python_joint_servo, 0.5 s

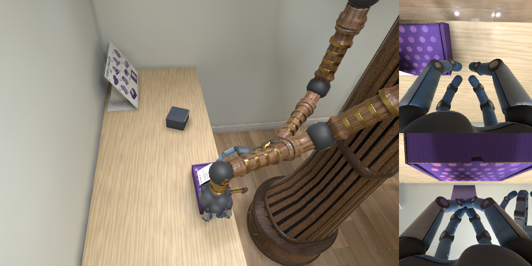R joints -43 -4 0 87 -60 -43 27, 642 51 153, 90 3 -43, 28 72 64, 4, tips 0 -12 178, 12 0 178, 0 12 179, -12 0 178. L joints -34 28 52 74 -22 -92 -60, 700 239 126, 0 0 -100, -73 69 0, 30, tips 0 25 179, 25 0 179, 0 -25 179, -25 0 179. Torso joints 658. Base. Camera 873 691 1107, -13 -67 -73, -99 15 5
right.servo_j([-0.751, -0.068, 0.001, 1.517, -1.053, -0.755, 0.479])
right.gripper.move(0.004)
right.move_thumb(0.000, -0.012, 0.178)
right.move_index(0.012, 0.000, 0.178)
right.move_middle(0.000, 0.012, 0.179)
right.move_ring(-0.012, 0.000, 0.178)
left.servo_j([-0.585, 0.497, 0.916, 1.289, -0.389, -1.603, -1.042])
left.gripper.move(0.030)
left.move_thumb(0.000, 0.025, 0.179)
left.move_index(0.025, 0.000, 0.179)
left.move_middle(0.000, -0.025, 0.179)
left.move_ring(-0.025, 0.000, 0.179)
torso.move(0.658)
base.move(0.000, 0.000, 0.000)

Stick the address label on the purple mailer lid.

right.servo_j([-0.749, -0.062, 0.001, 1.477, -1.085, -0.737, 0.521])
right.gripper.move(0.000)
right.move_thumb(0.000, -0.010, 0.177)
right.move_index(0.008, 0.000, 0.176)
right.move_middle(0.000, 0.007, 0.176)
right.move_ring(-0.008, 0.000, 0.176)
